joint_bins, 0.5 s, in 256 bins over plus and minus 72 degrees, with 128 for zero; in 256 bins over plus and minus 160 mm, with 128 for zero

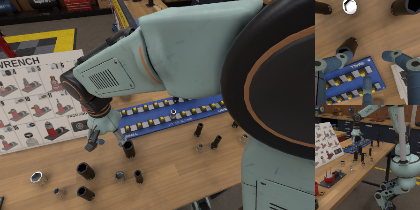R joints -37 8 106 -8 57 6, 345 251 102, 1 -1 -100, 82 57 0, 59, tips 0 -38 146, 33 19 147, -32 18 146. Torso joints 179. Base. Camera 52 186 565, 62 -21 -75, -32 -95 0

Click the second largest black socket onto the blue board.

106 137 121 125 129 150 106 128 128 128 128 128 128 128 128 128 128 128 128 128
